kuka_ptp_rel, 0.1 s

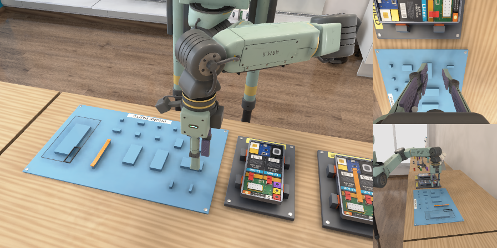R joints -68 107 75 113 68 97 41, 644 60 929, 0 0 -100, 100 0 0, 33. Torso joints 587. Camera 1108 159 1433, -73 -20 -66, -26 97 0

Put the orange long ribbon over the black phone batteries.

PTP_REL {A1 3.25, A2 0.92, A3 0.51, A4 0.12, A5 -0.49, A6 -0.70, A7 -3.23}
GRIP(68.8)
